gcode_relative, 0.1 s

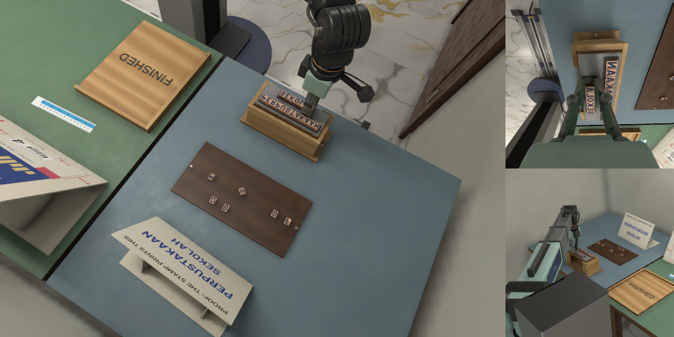R 547 -530 110, 0 0 -100, 0 -100 0, 15. Camera 603 -978 743, -13 36 -92, 86 50 7

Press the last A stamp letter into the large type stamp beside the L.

G91 G1 X0.0 Y0.0 Z-0.9 A0.0 B0.0 C0.0 S29.8
